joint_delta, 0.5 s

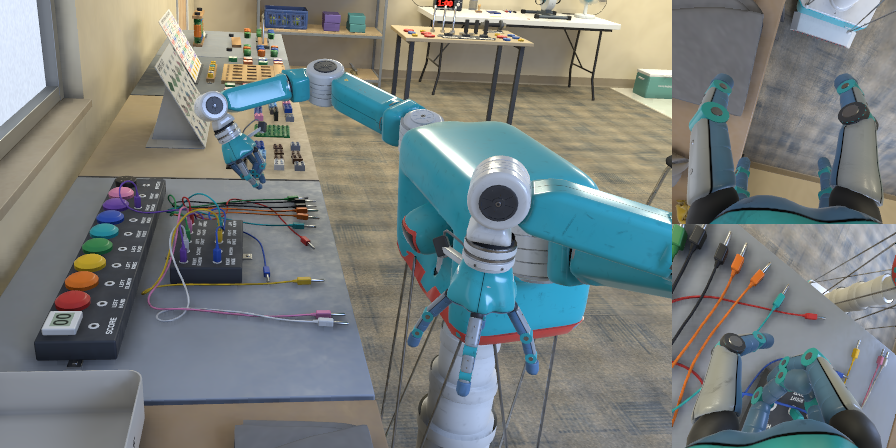R joints 86 81 -88 81 124 -107 -54, 394 -445 905, -53 18 -83, 32 95 1, 25, tips 0 -24 122, -12 0 96, 0 15 123, 18 0 76. L joints 94 129 -68 131 -59 100 -94, 234 458 1025, 0 0 -100, -50 -87 0, 126, tips 0 73 123, 73 0 123, 0 -73 123, -73 0 123. Torso joints 340. Base. Camera 577 1105 1506, -22 -89 -41, -98 21 6

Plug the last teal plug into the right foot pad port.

R425451449478491504405501t500501500i494500488m500500500r500500504 L499500498501499498500500 T501 B500500500
